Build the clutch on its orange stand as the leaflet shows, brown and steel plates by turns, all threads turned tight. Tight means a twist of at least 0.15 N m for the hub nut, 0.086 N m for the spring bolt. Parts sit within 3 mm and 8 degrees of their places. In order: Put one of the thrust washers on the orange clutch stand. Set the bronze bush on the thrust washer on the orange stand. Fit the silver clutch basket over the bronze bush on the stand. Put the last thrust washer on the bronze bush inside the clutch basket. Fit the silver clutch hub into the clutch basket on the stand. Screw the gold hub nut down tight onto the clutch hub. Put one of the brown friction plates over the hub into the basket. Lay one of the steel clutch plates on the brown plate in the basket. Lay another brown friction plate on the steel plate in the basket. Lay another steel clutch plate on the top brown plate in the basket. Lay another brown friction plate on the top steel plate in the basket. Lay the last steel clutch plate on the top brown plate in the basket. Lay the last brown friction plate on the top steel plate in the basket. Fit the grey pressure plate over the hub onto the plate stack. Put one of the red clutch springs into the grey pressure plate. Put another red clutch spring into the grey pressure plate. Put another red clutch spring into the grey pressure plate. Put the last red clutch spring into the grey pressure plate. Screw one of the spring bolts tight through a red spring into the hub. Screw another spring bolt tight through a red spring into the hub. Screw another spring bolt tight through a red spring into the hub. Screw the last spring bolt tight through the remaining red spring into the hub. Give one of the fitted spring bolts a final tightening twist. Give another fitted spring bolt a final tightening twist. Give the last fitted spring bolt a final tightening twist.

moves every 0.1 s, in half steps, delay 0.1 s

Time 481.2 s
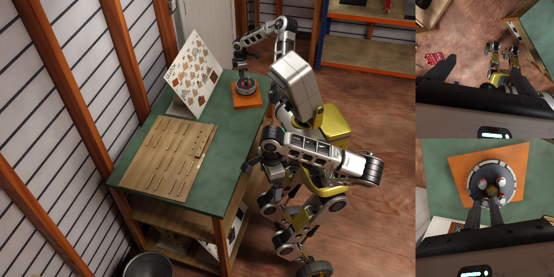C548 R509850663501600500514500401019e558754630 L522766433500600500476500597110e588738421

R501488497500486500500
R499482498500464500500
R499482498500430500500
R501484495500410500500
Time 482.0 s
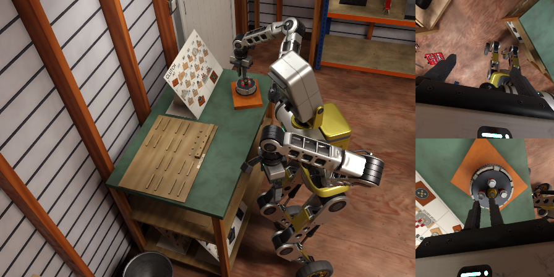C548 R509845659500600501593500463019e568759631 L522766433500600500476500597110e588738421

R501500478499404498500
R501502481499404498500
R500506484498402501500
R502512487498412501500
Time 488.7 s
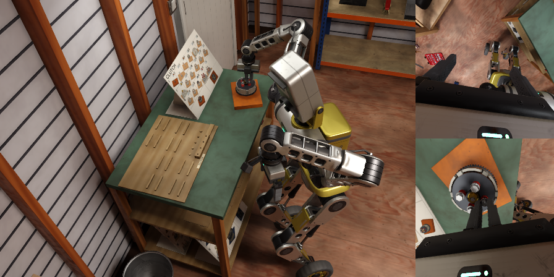C548 R518850654500600500597500476012e575759628 L522766433500600500476500597110e588738421

R500500500500498500510
R500500500500498500506
hold
R500500500500500500500
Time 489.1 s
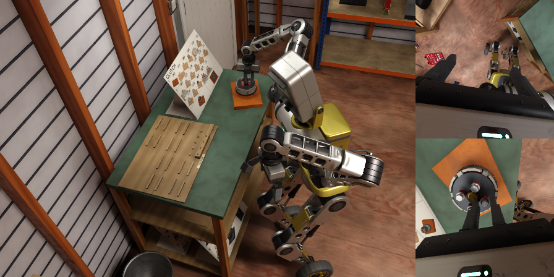C548 R518850654500600500597500476018e575760628 L522766433500600500476500597110e588738421

R500498500500498500500
R500488500500486500500
R501478502500470500500
R501476513500442500500
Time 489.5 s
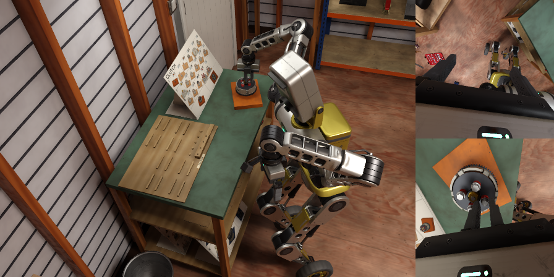C548 R518848654500600500599500484018e576760628 L522766433500600500476500597110e588738421

R500482523500416500500
R499492531500404500500
R499500535500404500500
R500514528499416498500
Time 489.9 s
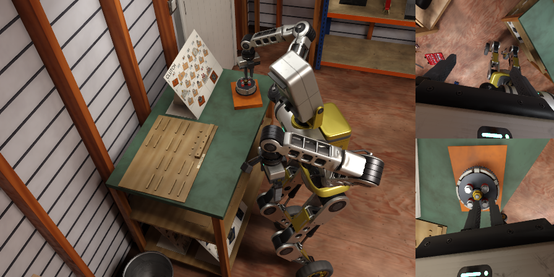C548 R518845660499600500589500545018e579766630 L522766433500600500476500597110e588738421

R500524516500432500500
R500524507500462500500
R501516502502488499500
R500508500
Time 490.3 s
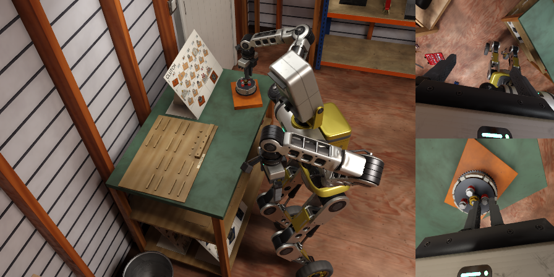C548 R518850663500600500564500577018e578770633 L522766433500600500476500597110e588738421

R499502498500500500500
hold
R500500500
R500500500500500500489
hold
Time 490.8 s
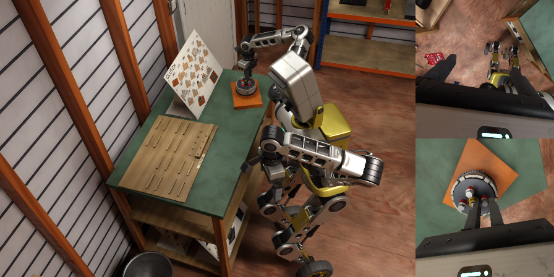C548 R518850663500600500564500577018e578770633 L522766433500600500476500597110e588738421

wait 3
R500500500500500500496
hold
hold
R500500500500536500500
R500500500500572500500
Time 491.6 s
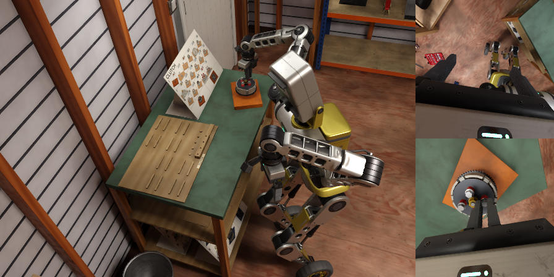C548 R518850663500600500572500570011e578770633 L522766433500600500476500597110e588738421

R500500500500584500500
R500500500500586500500
R500500500500586500500
R500500500502580499500
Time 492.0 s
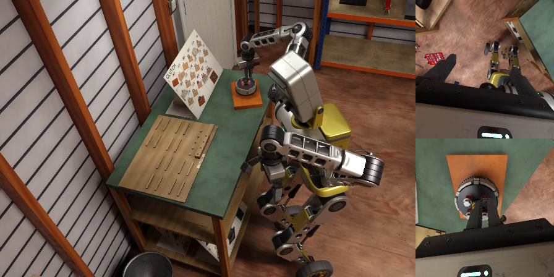C548 R518850663500600500599500513013e575765632 L522766433500600500476500597110e588738421

R500500500502550499500
R500500500500518500500
hold
hold
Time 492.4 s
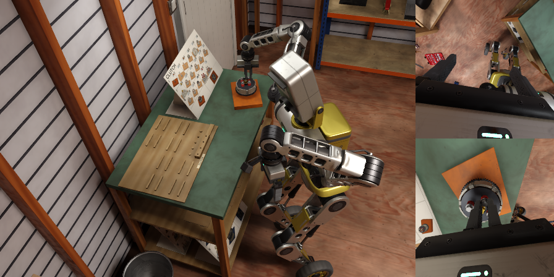C548 R518850663500600500600500490012e574764631 L522766433500600500476500597110e588738421

R501500502500500500518
hold
R500500500
hold
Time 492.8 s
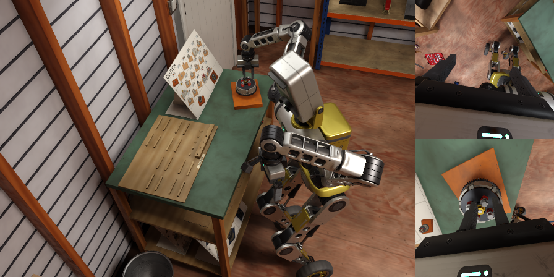C548 R518850663500600500600500490030e574764631 L522766433500600500476500597110e588738421

R500496500
R500472500
R500444500
R501424495
R503414489e524484477
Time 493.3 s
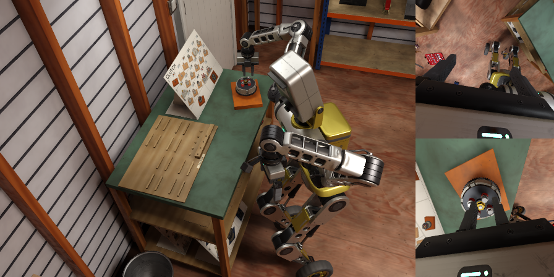C548 R518842663500600500600500490030e576760628 L522766433500600500476500597110e588738421

R508418470e543508482
R516430452498500501500e562554496
R521450441e564588507
R524468442e547590510
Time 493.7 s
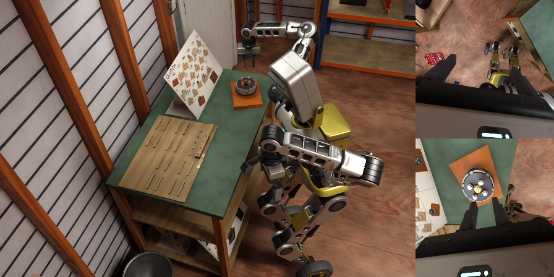C548 R520825655499600500600501490030e588770626 L522766433500600500476500597110e588738421

R520478447e530574508
R515484454e516556507
R512490465e506540506
R509492476e506528503
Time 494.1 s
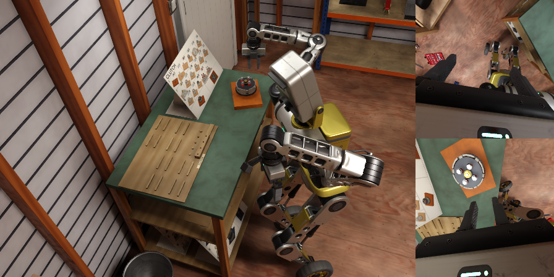C548 R525820644499600501599501490030e593783628 L522766433500600500476500597110e588738421

R504496486
hold
hold
hold
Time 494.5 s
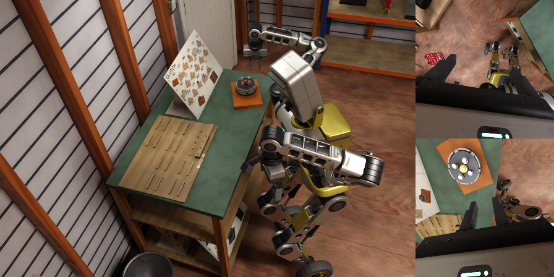C548 R526819642500600500600500490030e594785628 L522766433500600500476500597110e588738421

hold
hold
hold
hold
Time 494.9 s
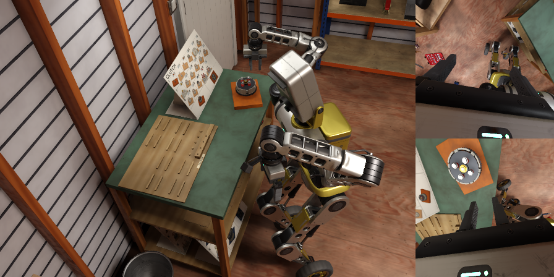C548 R526819642500600500600500490030e594784628 L522766433500600500476500597110e588738421

hold
hold
hold
hold
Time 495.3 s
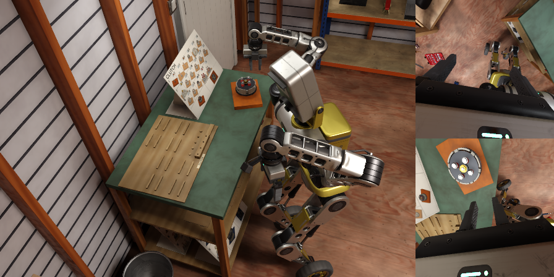C548 R526819642500600500600500490030e594784628 L522766433500600500476500597110e588738421

done
